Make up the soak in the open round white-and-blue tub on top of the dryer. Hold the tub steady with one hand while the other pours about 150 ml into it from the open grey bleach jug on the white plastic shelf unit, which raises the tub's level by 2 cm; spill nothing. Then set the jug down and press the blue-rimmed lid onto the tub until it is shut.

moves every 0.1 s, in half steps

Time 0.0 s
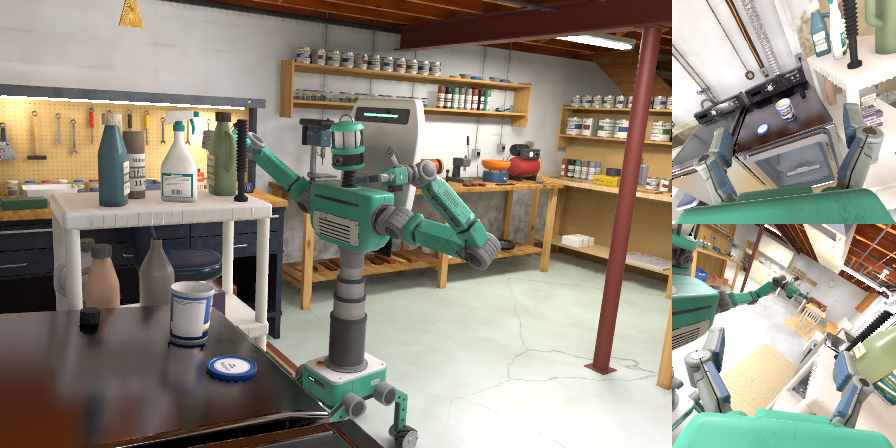C511 R420535794582507443446473420116e405541905 L524545676415507449450519585116e627603713

R500498504 L500496504
B504500501
B515500503
B530500506
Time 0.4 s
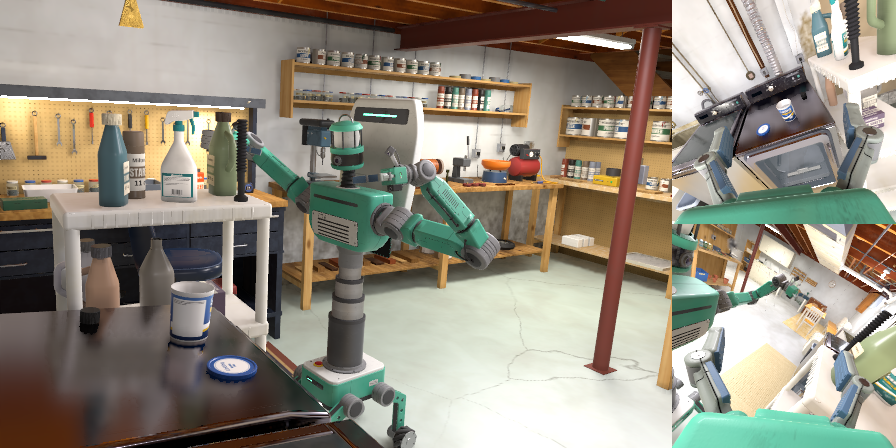C511 R418535792582507443447472420116e402541903 L523545674415507448450519584116e625603712

B543500509
B552500511
B558499512
B559499512
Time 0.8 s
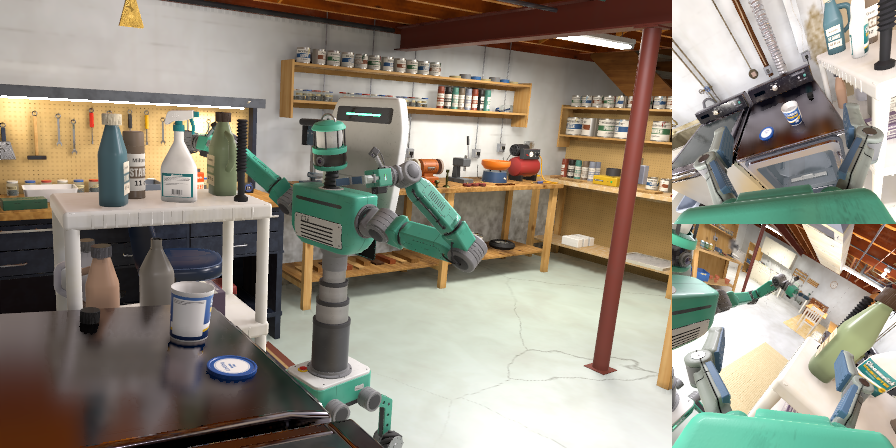C511 R401536773584507446450473418116e384541886 L509546659417507445447518583116e613603702

B557500511
B549500510
B538500508
B524500505
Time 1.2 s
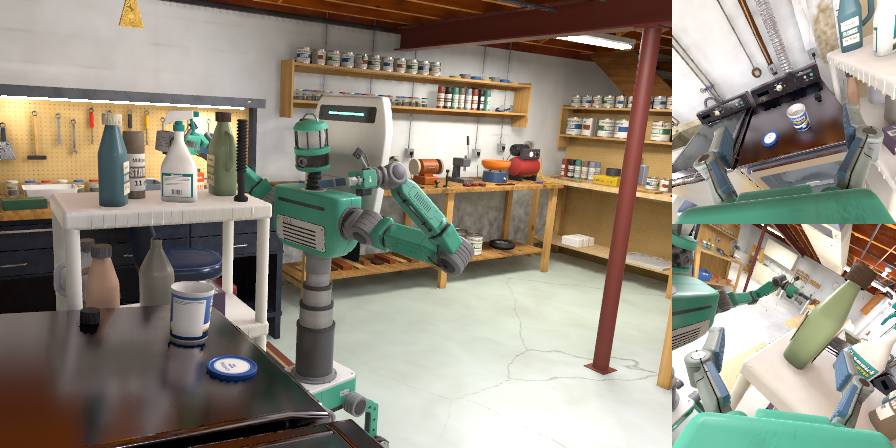C511 R387536757585507448452473417116e366541869 L499546646418508443445518581116e600603691

hold
hold
hold
hold
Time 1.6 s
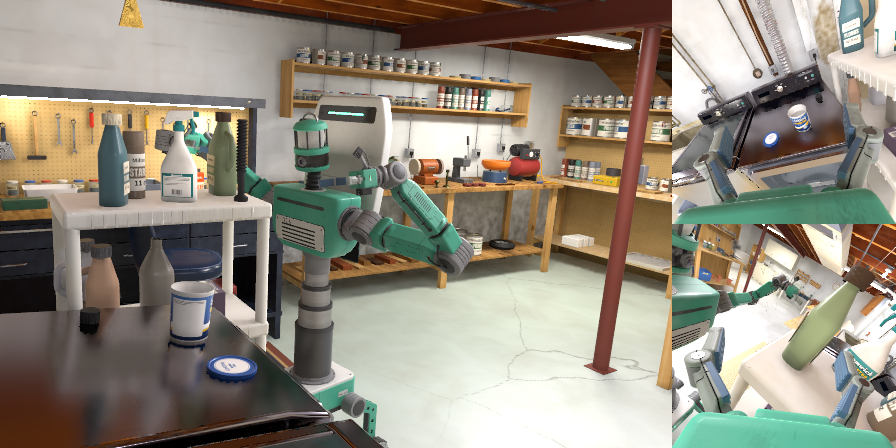C511 R388535758585507449452472417116e364541867 L499545646418507443445519581116e599603690

hold
hold
hold
hold
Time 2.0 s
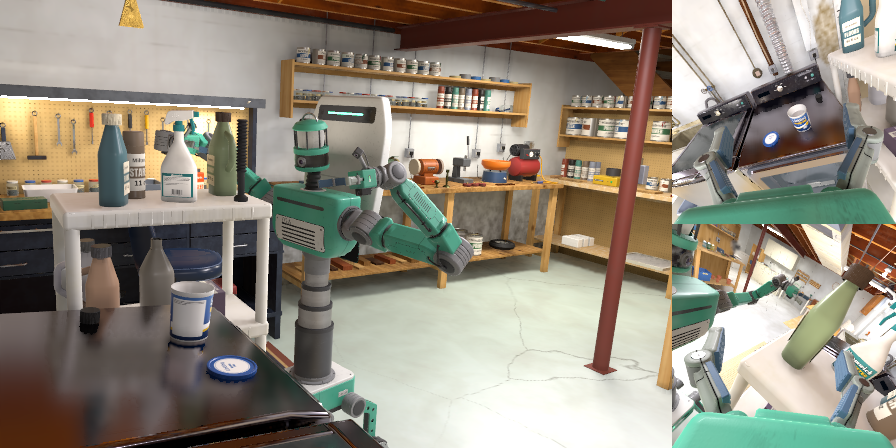C511 R387536757585507448452473417116e364541867 L499545646418507443445519581116e599603690

hold
R498500502
R490512500500502500500
R480530499502506498500
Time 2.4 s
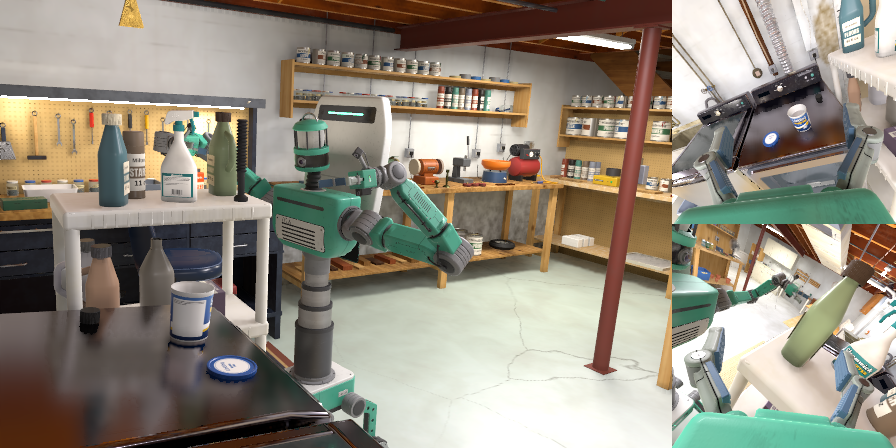C511 R386538757585507448451473417116e364541866 L499545646418507443445518581116e599603690

R466552493504510496500
R454570490506514496500
R445582486508516496500
R443586484508516496500
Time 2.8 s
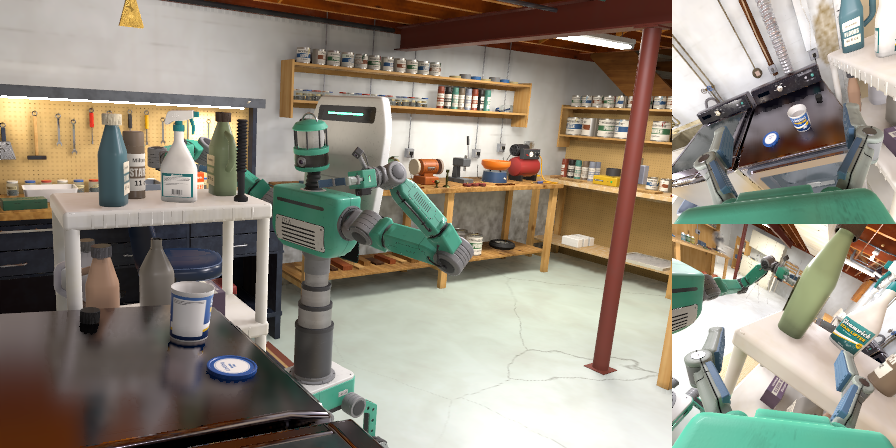C511 R376554753579507439442479421116e360546867 L499545646418507443445519581116e599603690

R441590482508516496500
R443590482508518496500
R445590478508518496500
R449590474508516496500
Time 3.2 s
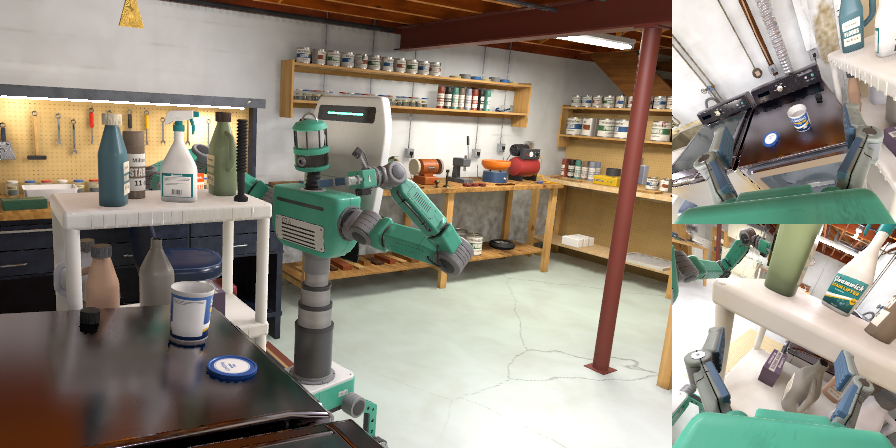C511 R363574748571508430432486428116e356554865 L499545646418507443445519581116e599603690

R451590468508516496500
R453588462508518496500
R458588457508518496500
R462586451508518496500
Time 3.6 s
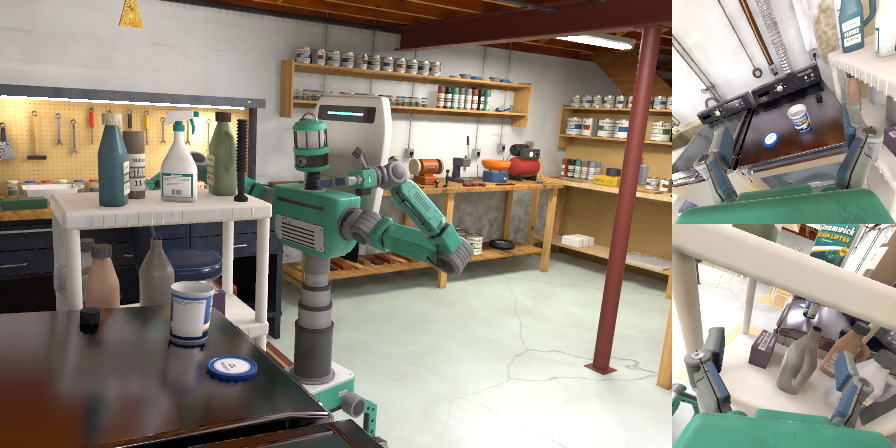C511 R353594739563510423423492436116e352562857 L499545646418507443445519581116e599603690

R468584443508518496500
R472582441508516498500
R476576441508514496500
R478566447506514496500
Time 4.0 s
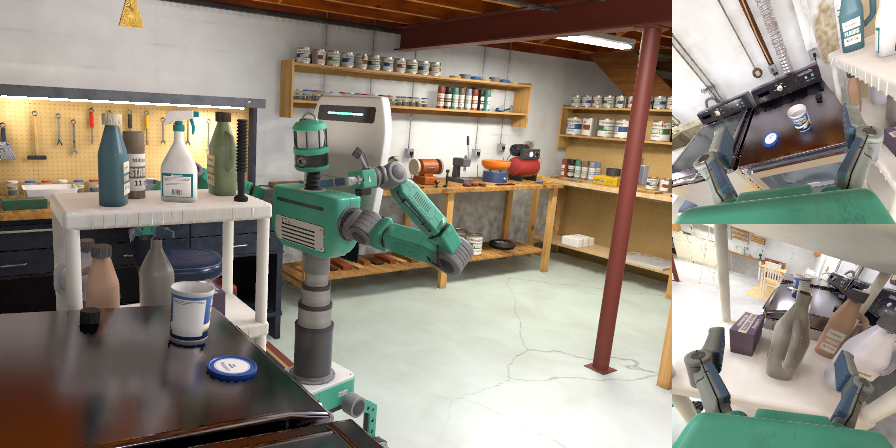C511 R347612726555513417417498445116e349571845 L499546646418507443445519581116e599603690

R485550461504512498500
R489530476502508500500
R496510490
R500502500500502500500
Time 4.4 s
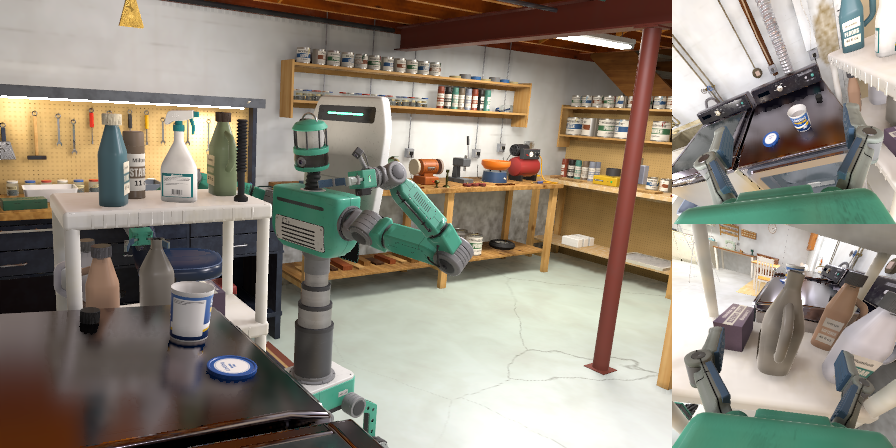C511 R345618721551514415414500448116e349576838 L499545646418507443445519581116e599603690

hold
hold
hold
R500496502
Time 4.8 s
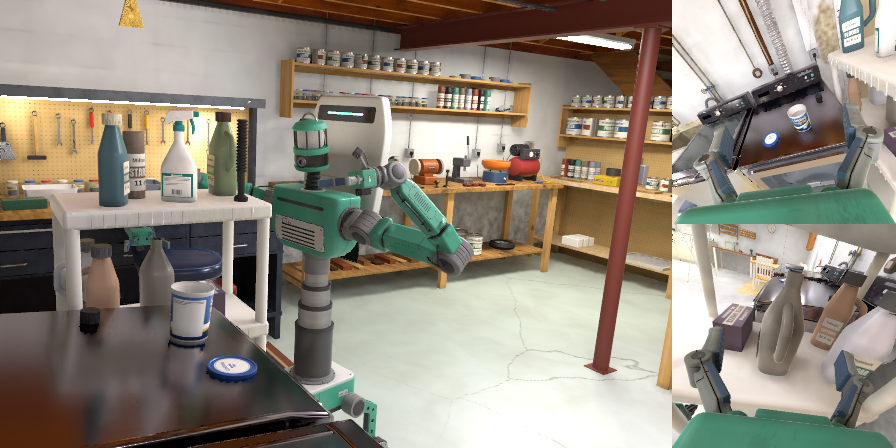C511 R345618721551514415414500449116e349576839 L499545646418507443445519581116e599603690

R504502496
R508514488496500498500
R513528476494500494500
R521544463490500492500
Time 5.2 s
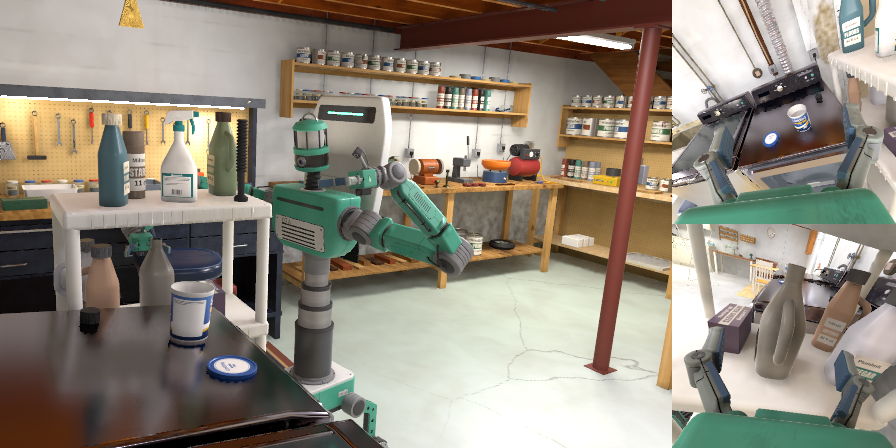C511 R347623717551510415414500449116e349580835 L499545646418507443445519581116e599603690

R526550455488500492500
R526548453490500494500
R526536457492500494500
R525526463494500496500
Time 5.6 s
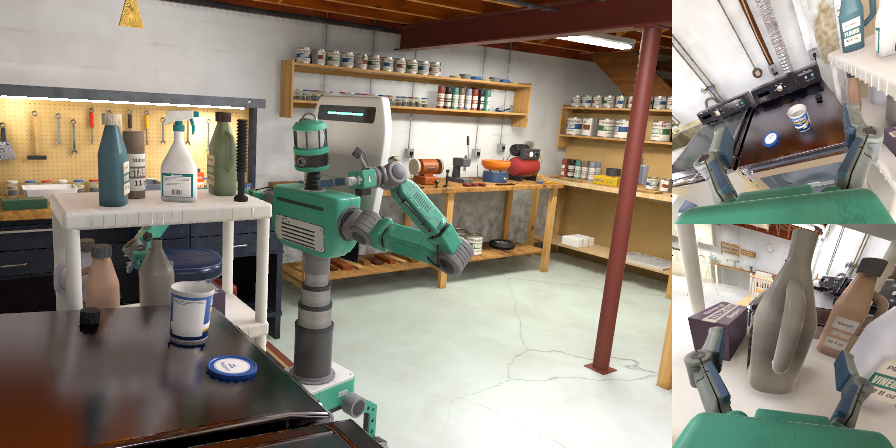C511 R353633706552502415415501448116e351593825 L499546646418507443445518581116e599603690

R521518467496500498500
R521510469
R521506469
R523506467
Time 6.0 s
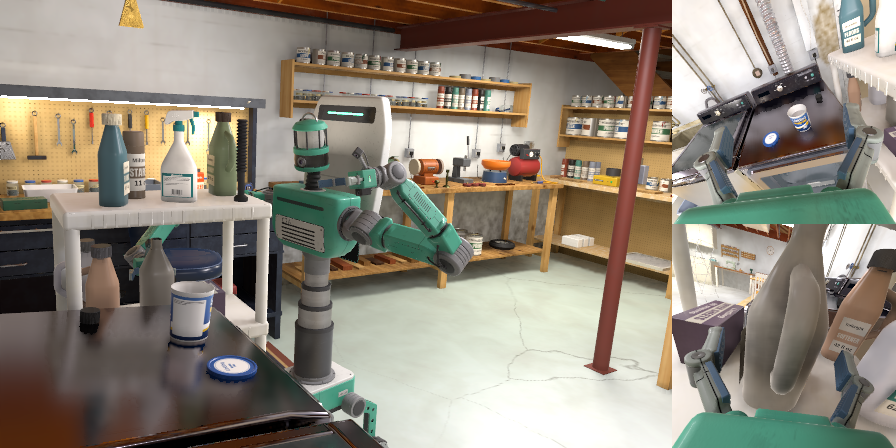C511 R357636699552501415415500448116e354597818 L499545646418507443445519581116e599603690

R521504469
R519502473
R513500481
R506498494
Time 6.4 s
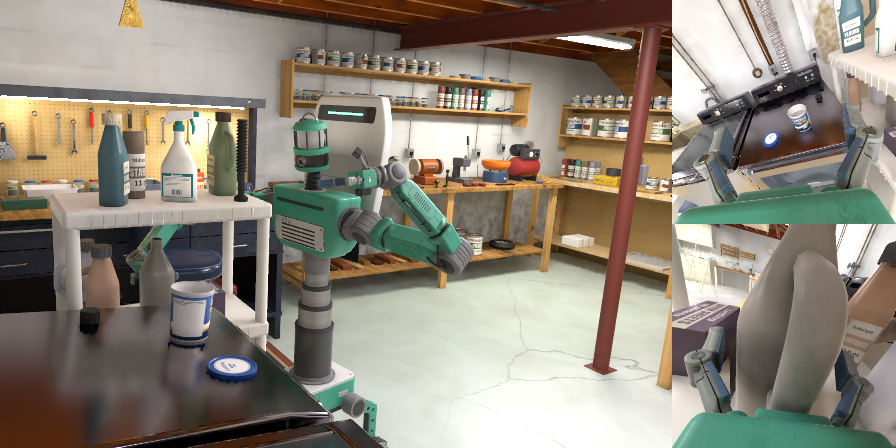C511 R360637693552501415415500448116e357600812 L499545646418507443445518581116e599603690

hold
R502498504498502500460
R500498504498500500460
R500498502500500500460
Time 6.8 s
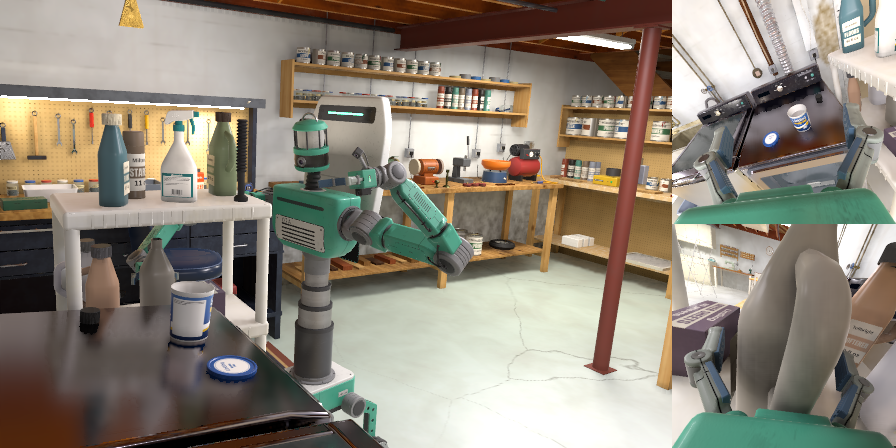C511 R360637693552500415415500448116e357600812 L499545646418507443445519581116e599603690

hold
R502494504500500500460
R502494504500500500460
R502494504500500500490
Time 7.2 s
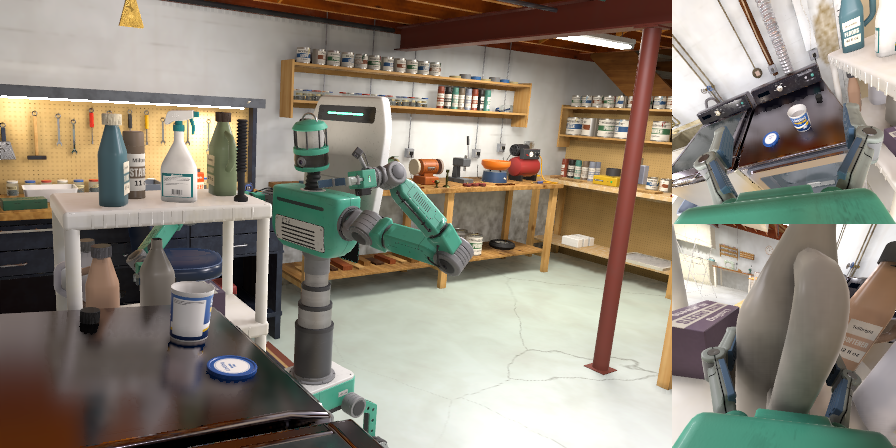C511 R360637693552500414414500448094e357600812 L499546646418507443445519581116e599603690

R502494504500500500490
R502494504500500500490
hold
hold
